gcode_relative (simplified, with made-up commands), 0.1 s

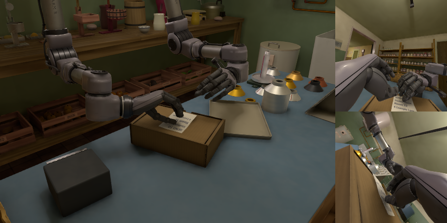R 456 -39 96, 50 59 -64, -4 75 66, 10, tips 15 35 125, 22 59 125, 5 59 125, -12 60 121, -31 61 109. L 466 51 162, -12 -90 -42, -68 38 -63, 25, tips 15 -26 124, 22 -67 125, 5 -67 125, -13 -67 121, -32 -68 109. Base. Camera 983 -467 471, -71 54 -46, 60 80 0

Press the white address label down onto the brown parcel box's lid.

T1 G91 G1 X0.0 Y0.0 Z0.0 A0.0 B0.0 C0.0 S19.8
T2 G91 G1 X0.3 Y0.5 Z0.6 A0.0 B0.0 C0.0 S25.6
